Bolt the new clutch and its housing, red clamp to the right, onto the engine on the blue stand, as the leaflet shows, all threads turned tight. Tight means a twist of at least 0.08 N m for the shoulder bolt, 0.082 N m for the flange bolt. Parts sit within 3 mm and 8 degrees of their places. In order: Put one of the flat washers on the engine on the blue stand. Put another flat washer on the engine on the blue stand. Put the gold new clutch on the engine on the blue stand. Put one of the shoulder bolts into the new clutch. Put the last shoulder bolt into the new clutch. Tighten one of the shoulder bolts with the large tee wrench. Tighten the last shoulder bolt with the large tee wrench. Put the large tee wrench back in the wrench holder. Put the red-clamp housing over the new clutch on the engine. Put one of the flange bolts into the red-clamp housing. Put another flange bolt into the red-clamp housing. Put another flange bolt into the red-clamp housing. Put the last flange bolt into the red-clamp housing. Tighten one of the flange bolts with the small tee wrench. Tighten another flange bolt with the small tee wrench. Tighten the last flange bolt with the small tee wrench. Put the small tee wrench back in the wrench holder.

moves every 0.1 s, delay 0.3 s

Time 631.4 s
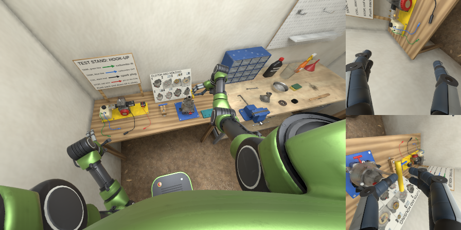C558 R540668406420559489442419491023t500480646i512520647m488519647e561626325 L383671310453565560539576449126t500575645i512426647m488426647e451655222 E488558

Rt500506500i500494500m500497500
R499499498500504500500t500506497i500496498m500495498
R499500498500511500500t500515492i500488494m500487494
R496500496500529500500t500524486i500480490m500479490
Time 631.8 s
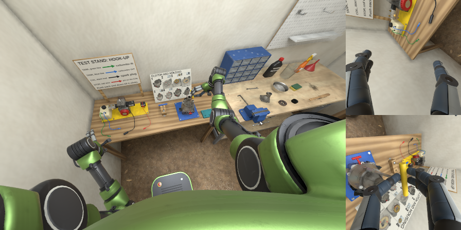C558 R538672406420559488442419491011t500486646i512514647m488514647e560627325 L383671310453565560539576449126t500575645i512426647m488426647e451655222 E488558

R493500494500546500500t500527484i500478489m500477489
R491500493500560501500t500526485
R490499494501565501500t500525486
R490499496501567501500
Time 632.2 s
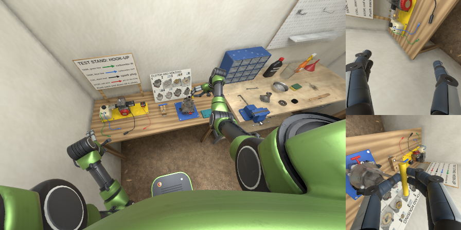C558 R538672406419559498441419499008t500488645i512513646m488514647e559630321 L383671310453565560539576449126t500575645i512426647m488426647e451655222 E488558

R490499499500567501500
R490499502500568501500
R491499504500568501500
R492499505501568501500
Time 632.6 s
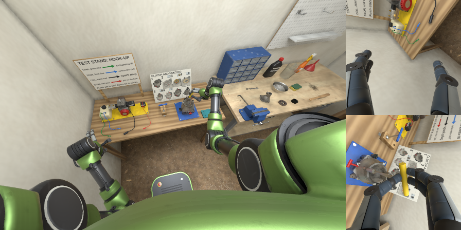C558 R535672406439559553455419537008t500489644i512513646m488514647e553646300 L383671310453565560539576449126t500575645i512426647m488426647e451655222 E488558

R494499505501567501500
R496499506501567501500
R497499507501567501500
R499499508501567501500
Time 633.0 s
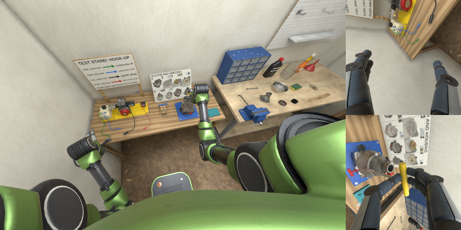C558 R533672409502559581501419559008t500489644i512513646m488514647e543649293 L383671311453565560539576449126t500575645i512426647m488426647e451655223 E488558

R500499508501565501500
R502499506500557501500
R503498504500548501500
R503498502500537501500
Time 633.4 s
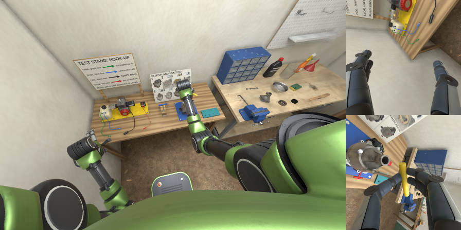C558 R534672411553558562538419544008t500489644i512513646m488514647e536643303 L383671311453565560539576449126t500575645i512426647m488426647e451655223 E488558

R503498501501527501500t500519490i500484493m500482492
R503498500501516501500t500507497i500494498m500494498
R502498499501508501500t500499500i500501500m500501500
Rt500498500i500502500m500502500
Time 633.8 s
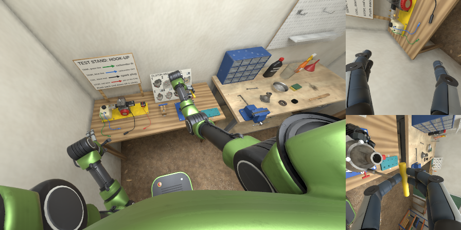C558 R535672412579558521556419515008t500489644i512513646m488514647e529628320 L383671310453565560539576449126t500575645i512426647m488426647e451655222 E488558

Rt500498500i500504500m500503500
Rt500497500i500504500m500504500
Rt500494500i500504500m500504500
hold
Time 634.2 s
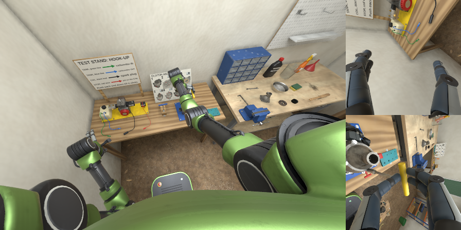C558 R535672412581558510558419506012t500486645i512514646m488515647e527623325 L383671310453565560539576449126t500575645i512426647m488426647e451655222 E488558

hold
hold
hold
hold
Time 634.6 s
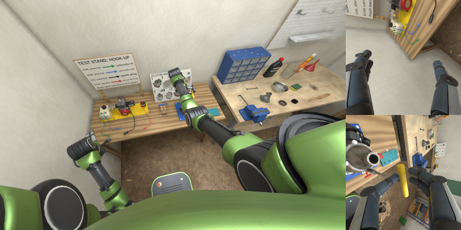C558 R535672412580559510558419506021t500481645i512519646m488519647e528623325 L383671310453565560539576449126t500575645i512426647m488426647e451655222 E488558

hold
hold
hold
R499498498
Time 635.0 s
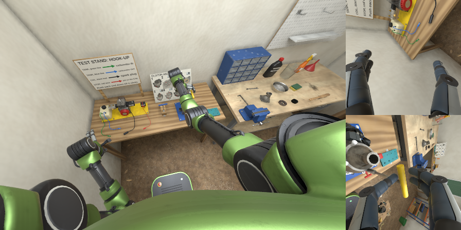C558 R535672412580559510558419506023t500480645i512519646m488520647e528623325 L383671310453565560539576449126t500575645i512426647m488426647e451655222 E488558

R497496498
R493492498500499500500
R491487498
R492478497500496500500
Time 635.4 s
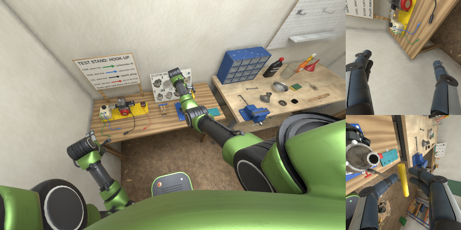C558 R535672412580559510558419506023t500480645i512519646m488520647e527623325 L383671310453565560539576449126t500575645i512426647m488426647e451655222 E488558

R495471496500493500500
R497470495500487500500
R499475493500480500500
R500484491500468499500
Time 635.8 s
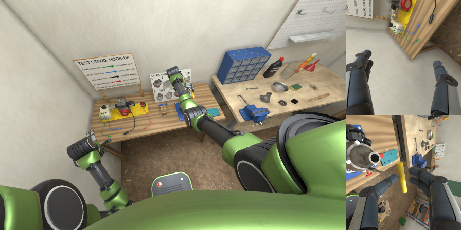C558 R533668412580559511558419507023t500480645i512519646m488520647e526623325 L383671310453565560539576449126t500575645i512426647m488426647e451655222 E488558

R502492489500457499500
R503497486500447499500
R505499485500439499500
R508500485500435499500
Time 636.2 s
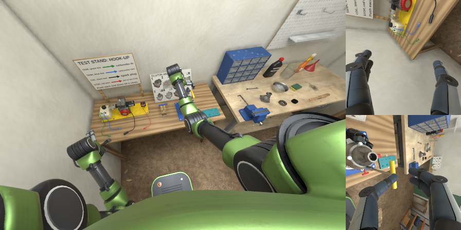C558 R532660411576559529556419519023t500480645i512519646m488520647e528630318 L383671310453565560539576449126t500575645i512426647m488426647e451655222 E488558

R510500486500432499500
R512499488501431499500
R513499490501431499500
R514499493501431499500
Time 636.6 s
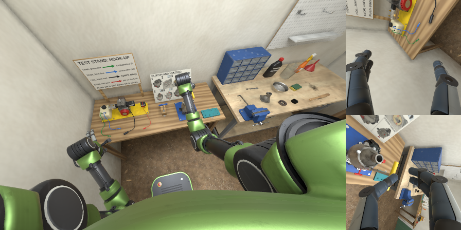C558 R532659408542559569531419550023t500480645i512519646m488520647e537645301 L383671310453565560539576449126t500575645i512426647m488426647e451655222 E488558

R514499496500431499500
R515500499500431499500
R515499502500430499500
R514499505500430500500
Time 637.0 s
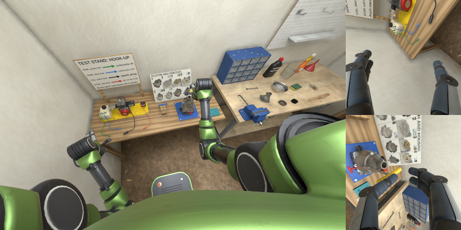C558 R535659405479558579485419556023t500480645i512519646m488520647e547649293 L383671311453565560539576449126t500575645i512426647m488426647e451655223 E488558

R513498507501432500500
R510498506501442500500
R507497504501456499500
R503498501500473499500
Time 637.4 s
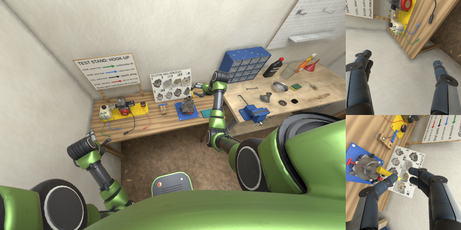C558 R538660405429559539448419528023t500480645i512519646m488520647e557641308 L383671310453565560539576449126t500575645i512426647m488426647e451655222 E488558

hold
hold
hold
hold
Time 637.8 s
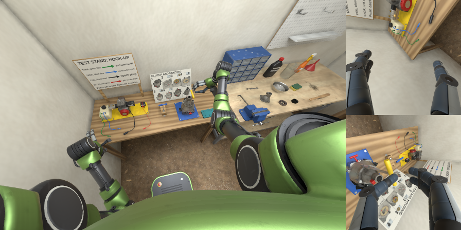C558 R541659406419558494442419495023t500480645i512519646m488520647e561627324 L383671310453565560539576449126t500575645i512426647m488426647e451655222 E488558

hold
R500508500500499500500
R500517500500497500500
R500525500500495500500
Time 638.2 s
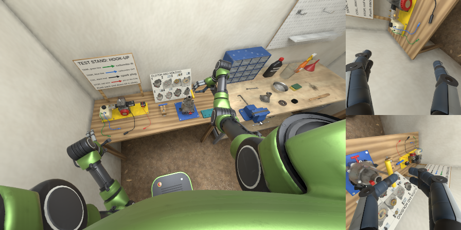C558 R541659406420559491442419493023t500480645i512519646m488520647e561626326 L383671310453565560539576449126t500575645i512426647m488426647e451655222 E488558

R499527500500495499500
R495525499
R491520498501498499500t500503500i500496500m500495499
R491513497t500504500m500494499
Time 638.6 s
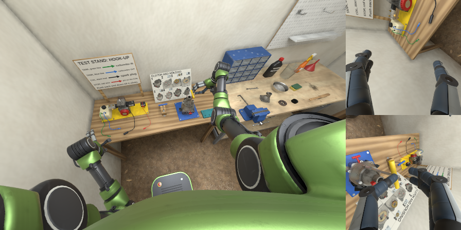C558 R541665406420558488442419491023t500480645i512519646m488520647e561625326 L383671310453565560539576449126t500575645i512426647m488426647e451655222 E488558

Ri500496501m500495500
R497502498500500500500t500504500i500495500m500496500
R499500498500501500500t500504500i500495500m500496500
R499499498500505500500i500494500m500495500
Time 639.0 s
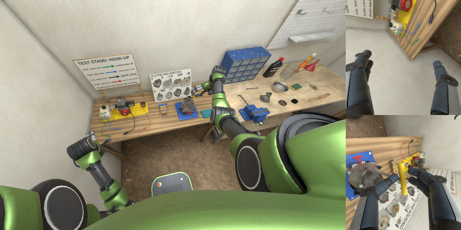C558 R538672406421559486442419489017t500482645i512516646m488516646e560625326 L383671310453565560539576449126t500575645i512426647m488426647e451655222 E488558

R499499497500512500500t500499500i500499500m500499500
R497500496500529500500t500509496i500492496m500493497
R494500494500546500500t500520490i500485492m500485493
R491500493500559501500t500527485i500480490m500479489
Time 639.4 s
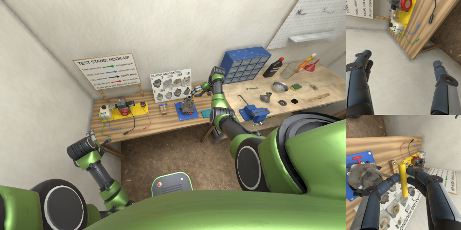C558 R538672406420559488441419491011t500485645i512513647m488513647e559627324 L383671310453565560539576449126t500575645i512426647m488426647e451655222 E488558

R490499494501565501500t500525486i500482491
R489498496501567501500t500524487
R489498499501568501500t500523488
R490498501500568501500
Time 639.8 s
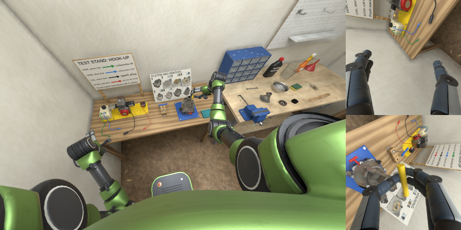C558 R536673406423560523443420517007t500487644i512510645m488512646e557639311 L383671310453565560539576449126t500575645i512426647m488426647e451655222 E488558

R491498503501568501500
R493498504501568501500t500513493i500488495m500488495
R495499506501568501500i500488495
R496499506501563501500
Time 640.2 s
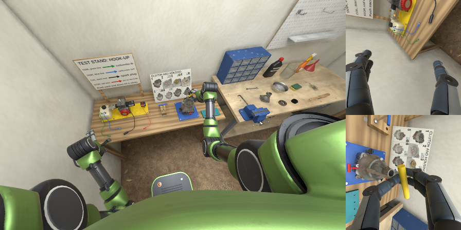C558 R534673407462559571471419552000t500497639i512503642m488504642e549649293 L383671310453565560539576449126t500575645i512426647m488426647e451655222 E488558

R498500504501543501500t500492507i500503504m500503504
Rt500493506i500502504
Rt500495505m500501503
Rt500501502
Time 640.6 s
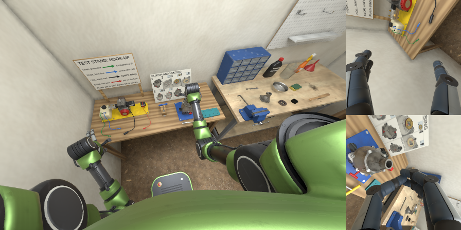C558 R533673410529558576521419555000t500498639i512502643m488502643e540647297 L383671311453565560539576449126t500575645i512426647m488426647e451655222 E488558

Rt500509496i500492496m500493497
Rt500519489i500484491m500484492
Rt500521487i500482490m500482491
Rt500515492i500487494m500487494
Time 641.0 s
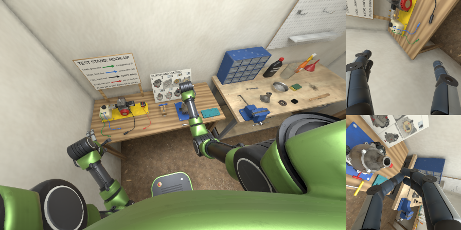C558 R533673410537558572527419551000t500493645i512504647m488505646e539646297 L383671310453565560539576449126t500575645i512426647m488426647e451655222 E488558

Rt500508496i500493497m500493497
Rt500501500i500499500m500499500 B501495500
Rt500498501i500501500m500501500 B502487500
Ri500501500m500501500 B502476500
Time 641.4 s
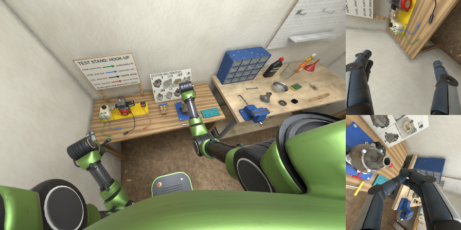C558 R533673410537558572527419551000t500498643i512501645m488501645e539646297 L383671310453565560539576449126t500575645i512426647m488426647e451655222 E488558

Rt500499500 B503466500
B505457500
B506449500
B506443500
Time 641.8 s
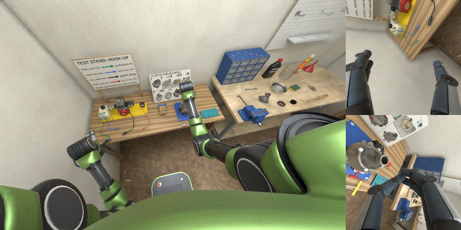C558 R535672410537558573527418551000t500495644i512503646m488503646e544646299 L385672311454565561540576449126t500575645i512426647m488426647e456655223 E488558

B507439500
B508436500
B508435500
B507435500
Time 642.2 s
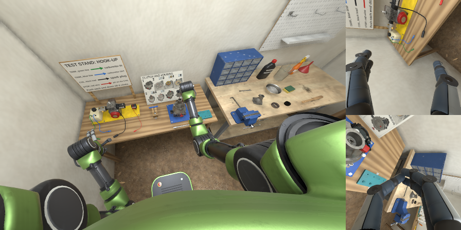C558 R534673410537558572527419551000t500495644i512503646m488503646e539646297 L384671311453565560539576449126t500575645i512426647m488426647e451655222 E488558

B507437500
B506441500
B506447500
B505454500
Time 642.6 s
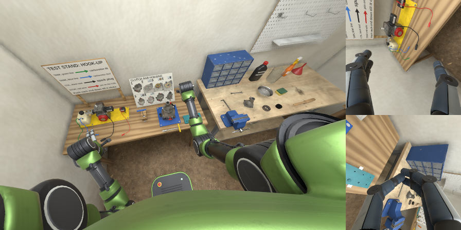C558 R533673410537558572527419551000t500495644i512503646m488503646e539646297 L383671310453565560539576449126t500575645i512426647m488426647e451655222 E488558

B504463500
B503472500
B502482500
Rt500501500m500499500 B501492500
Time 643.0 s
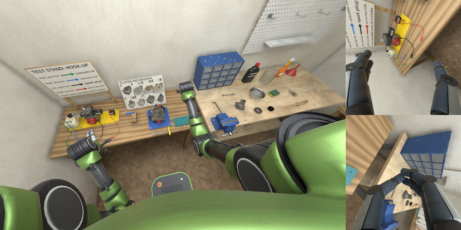C558 R533673410537558572527419552000t500495644i512503646m488503646e537646297 L383671310453564560539576449126t500575645i512426647m488426647e449655222 E488558

hold
Ri500499500
hold
hold
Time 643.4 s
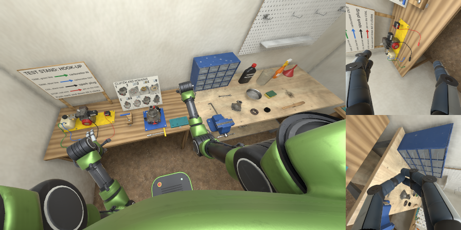C558 R532673410537558572527419552000t500495644i512503646m488503646e537646297 L382671310453564560539576449126t500575645i512426647m488426647e449655222 E488558

hold
hold
hold
hold
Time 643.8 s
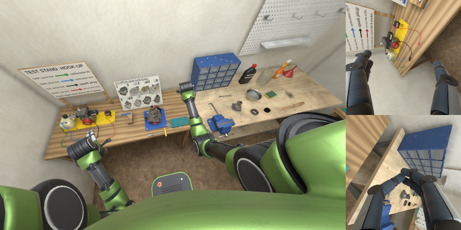C558 R534672410537558573527419551000t500495644i512503646m488503646e540646298 L384671310453565560540576449126t500575645i512426647m488426647e452655223 E488558

hold
hold
R500502499e500503501 L500503499e499503501
R501509499e500509501 L501509499e499510501
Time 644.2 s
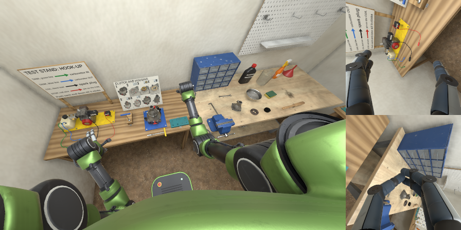C558 R533673410537558572527419551000t500495644i512503646m488503646e539646297 L383671310453565560539576449126t500575645i512426647m488426647e451655222 E488558

R501517499e500517501 L501517499e499518501
R501525499e500523500 L501525499e500523500
R500531499e500526500 L500531499e501525499
R500531499e500526500 L500531499e501526499
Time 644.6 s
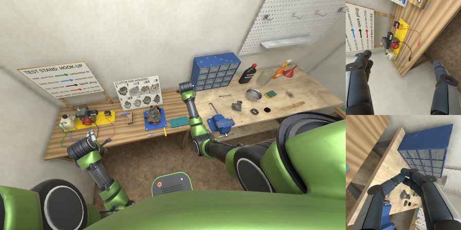C558 R533673410537558573527419551000t500495644i512503646m488503646e539647297 L383671310453565560539576449126t500575645i512426647m488426647e451656222 E488558

R500528499e500526500 L500528499e500526500
R501526499e500526501 L501525499e499526500
R501525499e500526501 L501525499e499526501
R501525499e500526501 L501525499e499527501
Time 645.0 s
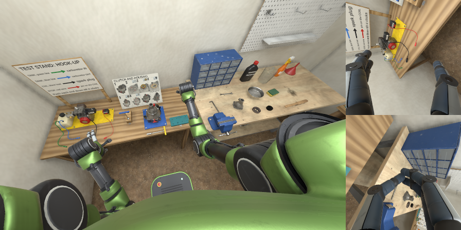C558 R533674410537558572527419551000t500495644i512503646m488503646e539647297 L383673310453565560539576449126t500575645i512426647m488426647e451655222 E488558

R500525499e500526501 L500525499e499527501
R500525499e500526501 L500525499e499527501
R500525499e500526501 L500526499e499527501
R500525499e500526501 L500525499e499527501
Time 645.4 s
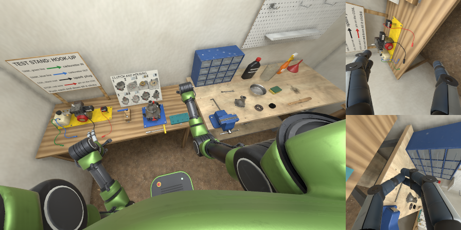C558 R533674410537558573527419551000t500495644i512503646m488503646e539647297 L383673310453565560539576449126t500575645i512426647m488426647e451655222 E488558

R500521499e500526501 L501521499e498527502
R501514499t500501500e500521502 L501514499e498522503
hold
L500502499
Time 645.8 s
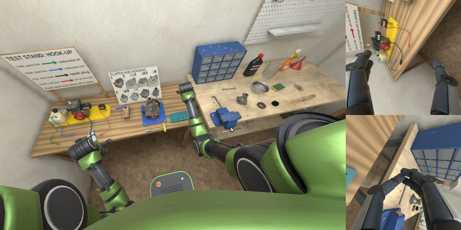C558 R533674410537558573527419551000t500495644i512503646m488503646e539647297 L383673310453565560539576449126t500575645i512426647m488426647e451655222 E488558

R500500499
hold
hold
R495499495505497497500t500500499
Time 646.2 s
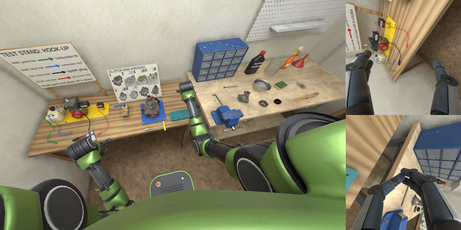C558 R533673410537558572527419551000t500495644i512503646m488503646e539646297 L383671310453565560539576449126t500575645i512426647m488426647e451655222 E488558

R489498490510492493500t500495500i500505500m500505500
R478496480509485485500t500490501i500511500m500511500
R468493473504479478500t500488502i500513501m500513501
R460490468497475472500
R456490467491473468500
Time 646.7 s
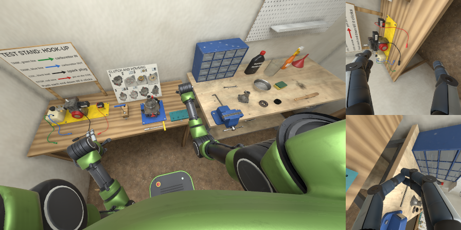C558 R532672409536554576523416549000t500494644i512503646m488503646e539648294 L383671310453565560539576449126t500575645i512426647m488426647e451655222 E488558

R455490467487471466500i500502500m500502500
R454489467486470465500
R455490466485469465500
R455491465486468465500
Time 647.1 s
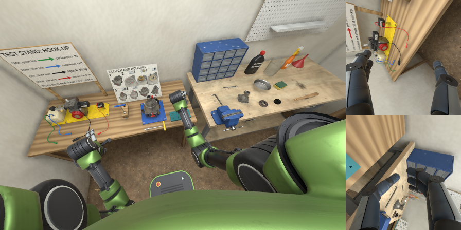C558 R519670400528544585484415550016t500483646i512515647m488516647e536651286 L383671311453565560539576449126t500575645i512426647m488426647e451655223 E488558

R455492465486467466500
R455494466487465466500
R455496466485463466500
R456499467483461465500
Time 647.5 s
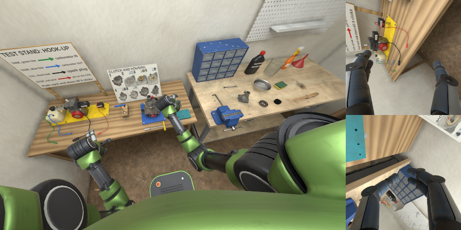C558 R504666389516550585435440547017t500483646i512516647m488516647e532651282 L383671311453565560539576449126t500575645i512426647m488426647e451655222 E488558

R457504468482459465500
R460510471482457465500
R465520474483454466500
R470530477484453467500
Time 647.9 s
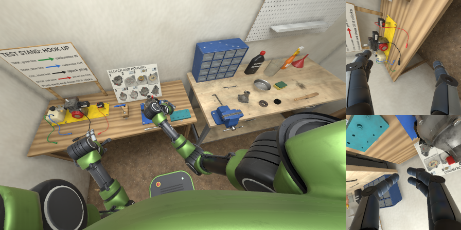C558 R486665376501563578402485513017t500483646i512516647m488516647e528651278 L383671311453565560539576449126t500575645i512426647m488426647e451655223 E488558

R474539480485451468500
R476544482485449470500
R478548483484448473500
R477548484484447475500
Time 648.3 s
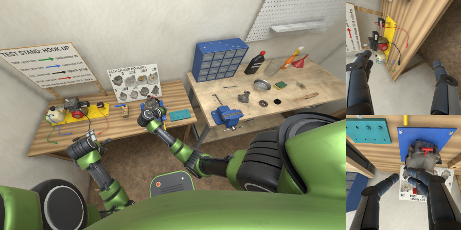C558 R475671368493577563407518467017t500483646i512516647m488516647e528652275 L383671311453565560539576449126t500575645i512426647m488426647e451655223 E488558

R477549484484446478500
R478547484483446480500
R481540487481453483500
R484530491480463485500
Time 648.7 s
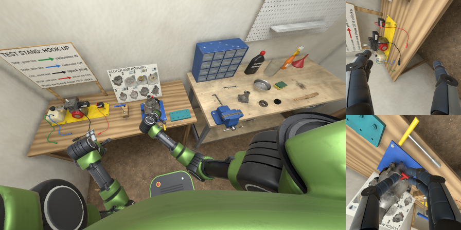C558 R466687362490590542452532418017t500482646i512516647m488516647e531653272 L383671311453565560539576449126t500575645i512426647m488426647e451655223 E488558

R490518495485477490500
hold
hold
hold
